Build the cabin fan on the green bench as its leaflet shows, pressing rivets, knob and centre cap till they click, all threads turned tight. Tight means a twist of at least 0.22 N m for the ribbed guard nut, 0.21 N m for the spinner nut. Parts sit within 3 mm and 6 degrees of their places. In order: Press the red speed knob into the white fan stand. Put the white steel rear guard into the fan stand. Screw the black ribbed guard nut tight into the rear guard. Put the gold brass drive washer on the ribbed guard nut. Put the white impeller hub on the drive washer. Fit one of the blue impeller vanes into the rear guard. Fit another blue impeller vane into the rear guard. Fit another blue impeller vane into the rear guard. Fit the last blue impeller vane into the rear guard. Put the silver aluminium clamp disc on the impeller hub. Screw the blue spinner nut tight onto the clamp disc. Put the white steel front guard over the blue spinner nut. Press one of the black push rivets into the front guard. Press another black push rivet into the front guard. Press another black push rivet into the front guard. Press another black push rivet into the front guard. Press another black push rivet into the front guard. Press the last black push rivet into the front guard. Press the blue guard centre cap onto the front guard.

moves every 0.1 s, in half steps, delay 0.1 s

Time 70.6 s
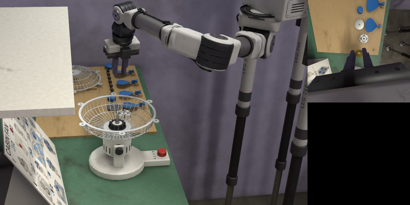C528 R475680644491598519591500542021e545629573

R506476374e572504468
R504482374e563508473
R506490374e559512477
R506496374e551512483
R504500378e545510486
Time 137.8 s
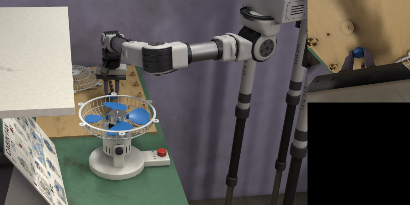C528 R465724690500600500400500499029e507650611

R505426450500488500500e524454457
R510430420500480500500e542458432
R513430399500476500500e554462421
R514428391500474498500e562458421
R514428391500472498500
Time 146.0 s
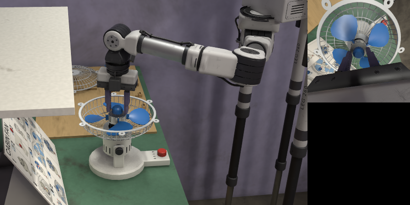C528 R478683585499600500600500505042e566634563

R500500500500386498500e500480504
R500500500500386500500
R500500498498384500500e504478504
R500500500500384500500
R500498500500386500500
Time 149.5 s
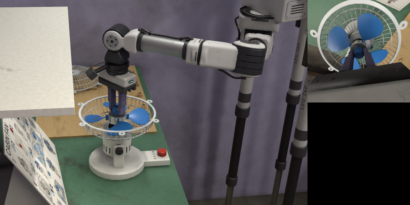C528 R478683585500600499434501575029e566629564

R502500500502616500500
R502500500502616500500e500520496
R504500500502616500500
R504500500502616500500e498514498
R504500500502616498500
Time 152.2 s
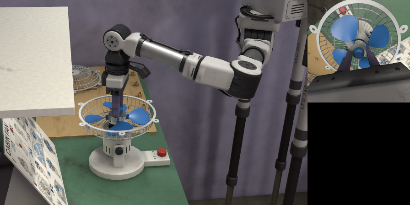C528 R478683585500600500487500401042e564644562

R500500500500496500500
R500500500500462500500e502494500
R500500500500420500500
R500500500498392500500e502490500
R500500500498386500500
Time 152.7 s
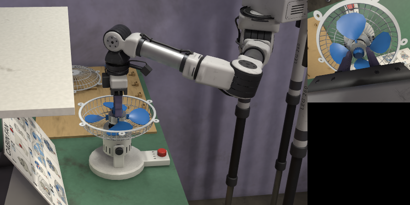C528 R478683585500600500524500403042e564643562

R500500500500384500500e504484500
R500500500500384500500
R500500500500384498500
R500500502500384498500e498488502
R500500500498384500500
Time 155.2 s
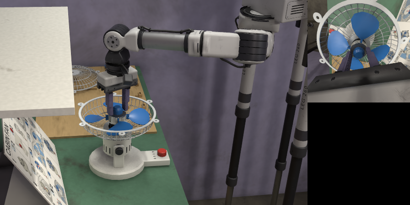C528 R478683585500600500433500426042e566620566

R500498500500466500500
R500500500
hold
hold
R500500500500504500500
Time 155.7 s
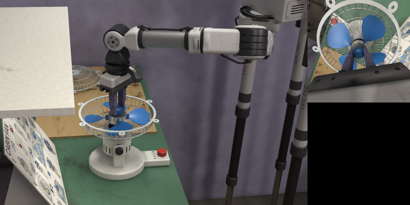C528 R478683585500600500445500417029e567618567

R500500500500538500500
R500500500500582500500
R500500500500608500500e498524492
R500500500500614500500
R500502500502614500500e498524494
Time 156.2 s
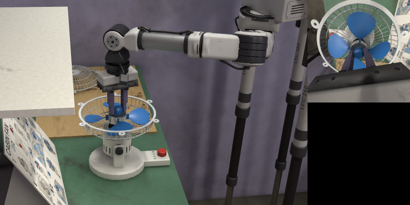C528 R478683585500600500408500461029e566622566

R500502500502616500500
R502502500500616500500e500522494
R502502500500616500500
R502502500502616500500e498518496
R502502500502616500500
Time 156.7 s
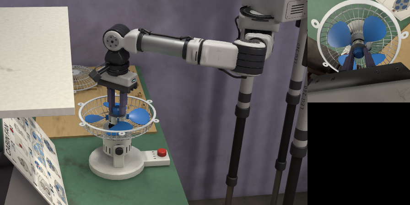C528 R478683585500600499420500560029e566628564

R502502500502616500500
R502502500502616500500e500520496
R502502500502614500500
R502502500502614500500e498516498
R502502500502616500500
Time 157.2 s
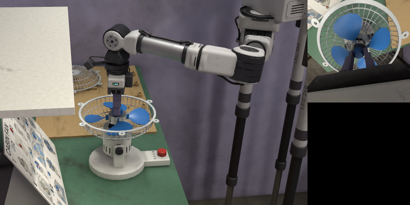C528 R478683585500600499511501599029e565633563

R502502500502616500500e498516498
R502502500502616498500
R502502498502616498500e500514498
R502502498502616498500
R502502498502616498500e496512500
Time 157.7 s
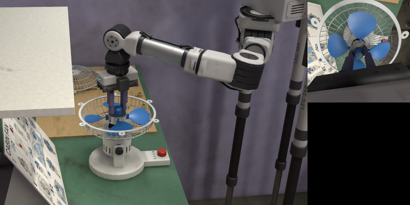C528 R478683585499600500592501540029e565638563

R502502498502616498500
R502502498500614500500e496512500
R502502498500614500500e498506500
R500502498500616500500
R500502498500616500500e498510500
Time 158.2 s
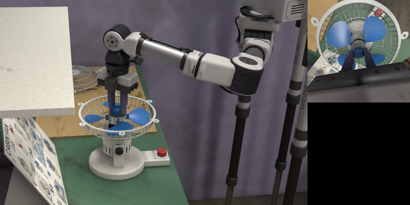C528 R478683585500600500581500442029e564641562

R500502500502616500500
R500502500502616500500e498508500
R500502500502612500500
R500502500502578500500
R500502500502534500500
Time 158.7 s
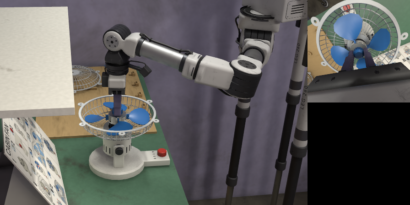C528 R478683585500600499490499400029e564644562

R500502500502508500500
hold
R500502500502500500514
hold
hold
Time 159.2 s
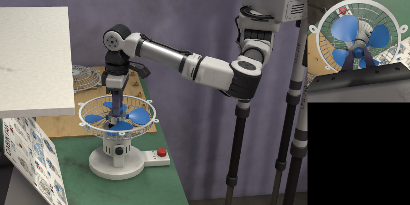C528 R478683585500600500487500401035e564644562

hold
R500500500500496500500
R500498500500462500500e502490500
R500500500500418500500
R500500500500392500500e502490500
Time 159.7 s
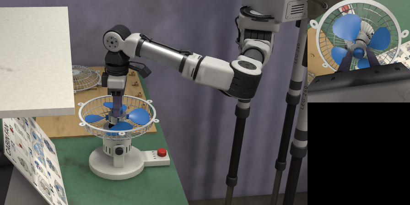C528 R478683585500600500505500400043e564644562

R500500502498386500500
R500498500498384500500e502488500
R500500500500384500500
R500500500500384500500e504486500
R500502500500386498500
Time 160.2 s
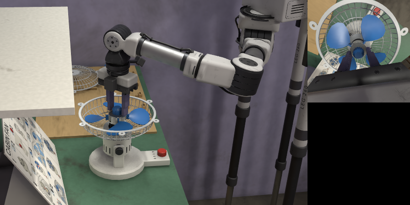C528 R478684585500600500593501462043e565641562

R500498500498386498500e500482502
R500498500498384500500
R500500500498384500500e504488500
R500502500500384500500
R500500500500384500500e500484502
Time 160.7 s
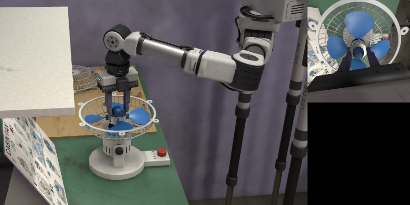C528 R478683585500600500585500552043e565638563

R500500500500384500500
R500498500500386500500e502480502
R500500500500386500500
R500500498498384498500e500478504
R500500500500384498500
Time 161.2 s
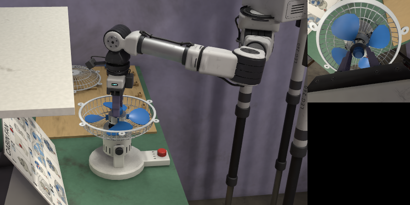C528 R478684585500600500488500599043e566633563

R500498500500384500500e500480504
R500500500498384500500
R500500500498384500500e502478504
R500500500500386500500
R500500498500384500500e506476504
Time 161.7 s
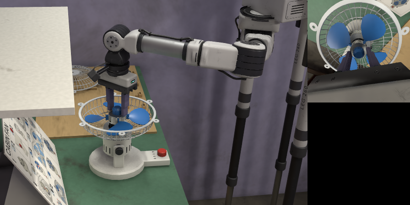C528 R478683585500600500408500540043e566628564

R500500500500384500500
R500498500500384500500e504474506
R500500500500386500500
R500500500498384500500e502472508
R500500500498388500476
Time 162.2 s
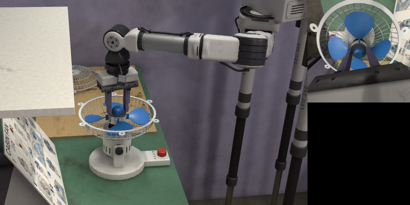C528 R478683585500600500414500450043e566624565

R500498500500422500500e502480506
R500500500500466500500
hold
R500500500500500500500
hold
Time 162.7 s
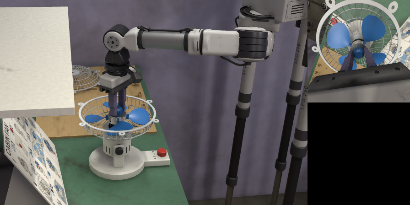C528 R478683585500600500445500417030e566620566

R500500500500504500500
R500500500502538500500
R500500500502582500500e500518494
R500500500500608500500
R500500500500614500500e500526492
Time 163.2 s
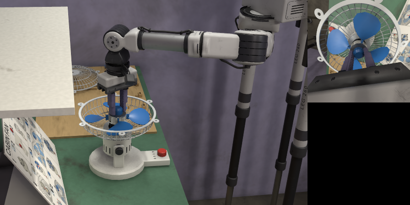C528 R478683585500600500418500443029e566622566

R500500500502616500500
R502500500502616500500e500522494
R502500500502616500500
R502500500500616500500e498518496
R502500500502616500500
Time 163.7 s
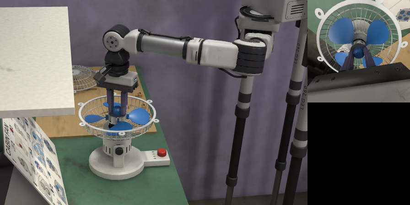C528 R478683585500600500409500542029e566628564

R502500500502614500500e500520496
R502500500502614500500
R502500500502616500500e502518496
R502500500502616500500
R502500500502616500500e502518496
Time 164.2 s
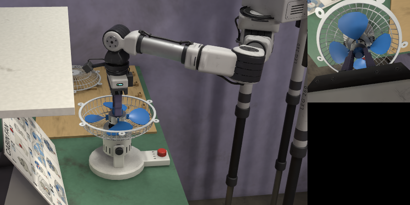C528 R478683585500600499490501600029e565633563

R502500500502616500500
R502500500502616500500e500514498
R502500500502616500500
R502500498502616498500e502512498
R502500498502616498500
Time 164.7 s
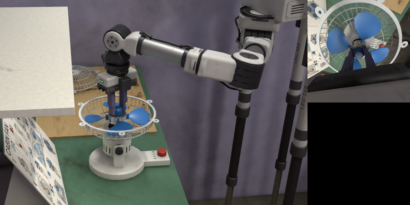C528 R478684585499600500587501550029e565638563

R502502498502614498500e496512500
R502502498502614500500
R502502498500616500500e498508500
R502502498500616500500
R500502498500616500500e498508500
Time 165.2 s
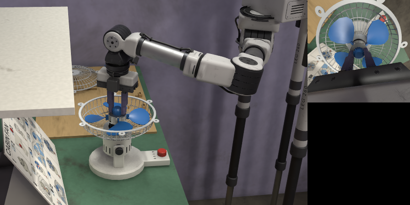C528 R478684585500600500591500460029e564641562

R500502498500616500500
R500502500502616500500e498508500
R500502500502616500500
R500502500502612500500e500504500
R500502500502578500500
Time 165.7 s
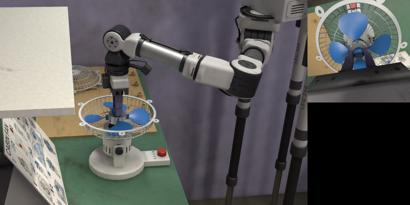C528 R478684585500600500502500400029e564643562

R500502500502534500500
hold
hold
R500502500502500500513
hold
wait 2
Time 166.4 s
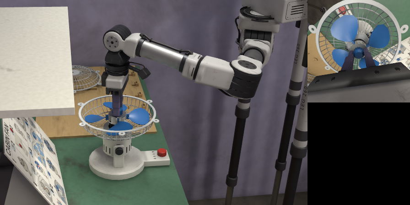C528 R478684585500600499487499401029e564643562

hold
hold
R500498502500496500500
R500498500500462500500
R500500500500420500500e500494500
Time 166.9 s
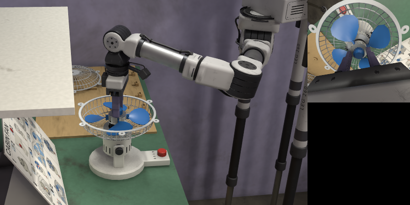C528 R478684585500600500497500400042e564644562

R500500500500392500500
R500500500498386500500e502490500
R500500500498386498500
R500500500500386498500e504486500
R500500500500384500500
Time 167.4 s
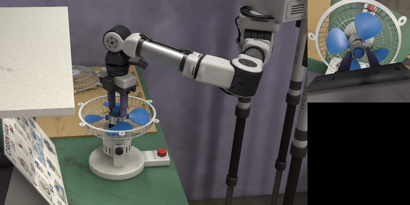C528 R478684585500600500576500435042e564642562

R500500500498384500500
R500500500498386500500e502492500
R500500500500386500500e504486500
R500500500500384500500
R500500500500388500476e498488502
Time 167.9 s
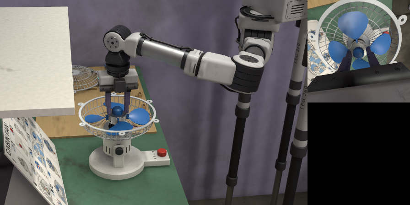C528 R478684585499600500591500542042e565639562

R500500500500422498500
R500500500500466500500
R500500500
R500500500500500500500
hold
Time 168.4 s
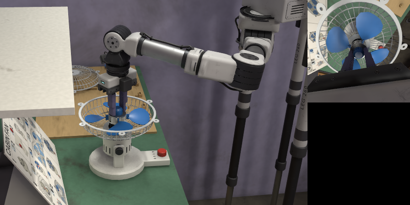C528 R478684585499600500571500571029e565638562

R502500500500502498500
R502500500500532498500
R502500500500572500500e498504500
R502500500500596500500
R502500500500600500500e498506500
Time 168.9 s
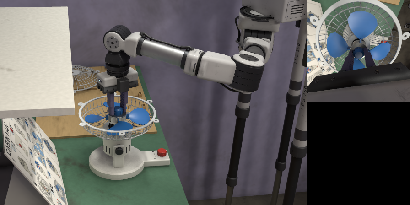C528 R478684585500600500593500536029e565639562

R500500500500600500500
R502500500502602500500
R502500500502602500500e498506500
R502500500502600500500
R502500500500600500500
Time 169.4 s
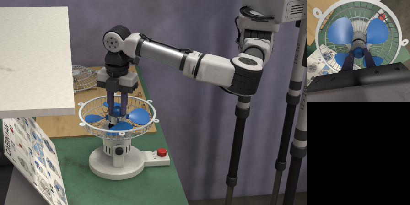C528 R478684585500600500590500457029e564641562

R502500500502600500500e498508500
R502500500502580500500
R502500500502556500500
R502500500502544500500
R502500500502540500500
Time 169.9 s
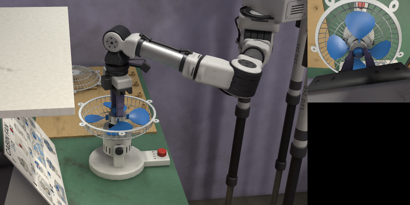C528 R478684585500600500538500408029e564643562

R502500500502540500500
R502500500502540500500e500498500
R502500500502528500500
hold
hold
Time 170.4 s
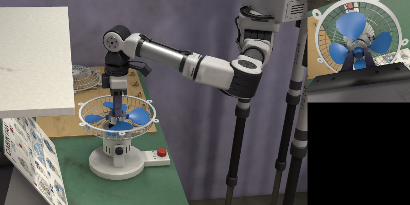C528 R478684585500600500514500401029e564643562

R502500500500504500513
hold
hold
hold
hold
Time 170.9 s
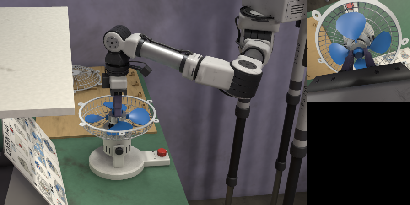C528 R478684585500600500513500401040e564643562

hold
hold
R498486500
R498470500e500474502
R498458502500498500500e502452504
R498456506500496500500e500452506
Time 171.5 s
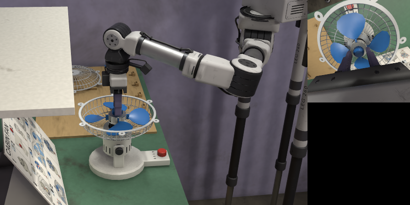C528 R478680585500600500512500401042e564638563

R489468525500488500500e486466509
R475486553500478500497e465480514
R462498580500468498500e445486521
R453502602500458500500e432486529
R448504614500454500500e420486538
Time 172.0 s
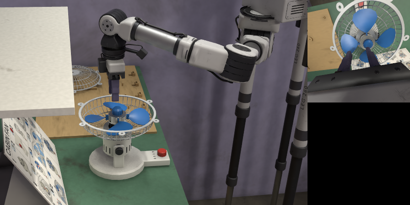C528 R472675598500600500531500405042e554632568

R446506617500452500500e418488544
R446514615500452500500e417492550
R448526614500452500497e421498552
R450538610500454500500e421510556
R450546608500456502500e425514558
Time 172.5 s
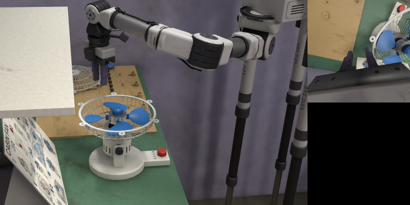C528 R460678625501600500565500424036e536630578

R453554606500456502500e427516564
R451554606500456502500e430518569
R453554604498456500500e432520577
R453556604498456500497e436526581
R453556606500456502500e440530585
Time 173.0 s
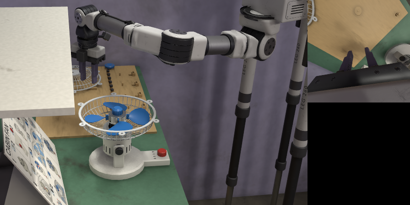C528 R447692656501600500591499459036e514636600

R453556606500458502500e445530591
R453556604500458502500e449528600
R451556604500456502500
R455550598500458502500
R459548588498464502500
